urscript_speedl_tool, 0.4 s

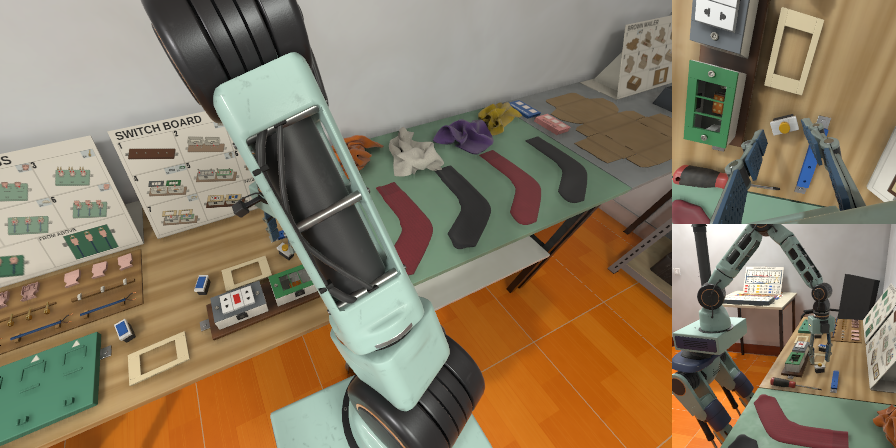R -135 617 479, -1 100 0, -80 0 60, 56. Base. Camera 687, 0 76 65, 100 0 0

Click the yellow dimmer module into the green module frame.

speedl(in_tool([-0.001, 0.001, 0.006, 0.02, 0.00, 0.05]), a=5)
rq_move(151)
set_base([0.000, 0.000, 0.000])
